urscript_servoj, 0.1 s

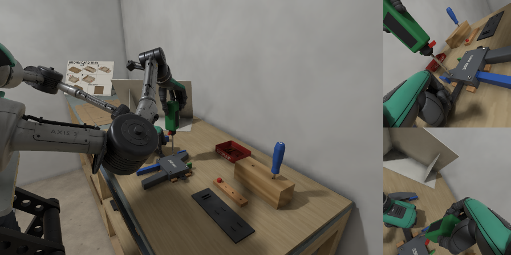R joints 67 9 -55 85 41 -83 25, 544 76 238, 3 -2 -100, 84 54 1, 36, tips 15 21 124, 21 71 125, 4 71 125, -13 71 121, -27 66 109. L joints 62 57 -89 102 41 -19 32, 514 133 41, 23 -17 -96, -75 60 -28, 0, tips 21 -44 81, 17 -51 125, 6 -43 74, -10 -40 66, -22 -38 59. Torso joints 340. Base. Camera 190 -629 508, 49 77 -40, 84 -53 0
servoj([1.1697, 0.1490, -0.9532, 1.4804, 0.7107, -1.4436, 0.4314]) # right
rq_move(160) # right
set_thumb([0.015, 0.021, 0.124]) # right
set_index([0.021, 0.071, 0.125]) # right
set_middle([0.004, 0.071, 0.125]) # right
set_ring([-0.013, 0.071, 0.121]) # right
set_little([-0.027, 0.066, 0.109]) # right
servoj([1.0854, 0.9962, -1.5573, 1.7756, 0.7163, -0.3274, 0.5523]) # left
rq_move(255) # left
set_thumb([0.021, -0.044, 0.081]) # left
set_index([0.017, -0.051, 0.125]) # left
set_middle([0.006, -0.043, 0.074]) # left
set_ring([-0.010, -0.040, 0.066]) # left
set_little([-0.022, -0.038, 0.059]) # left
set_torso([0.340])
set_base([0.000, 0.000, 0.0000])

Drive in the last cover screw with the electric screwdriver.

servoj([1.1628, 0.1441, -0.9616, 1.4689, 0.7041, -1.4353, 0.4323]) # right
rq_move(200) # right
set_thumb([0.018, 0.061, 0.109]) # right
set_index([0.020, 0.048, 0.118]) # right
set_middle([0.005, 0.059, 0.121]) # right
set_ring([-0.012, 0.066, 0.120]) # right
servoj([1.0861, 0.9850, -1.5689, 1.7584, 0.7253, -0.3278, 0.5448]) # left
set_thumb([0.022, -0.044, 0.081]) # left
set_index([0.016, -0.055, 0.126]) # left
set_ring([-0.010, -0.039, 0.066]) # left
set_base([0.000, 0.000, 0.0002])
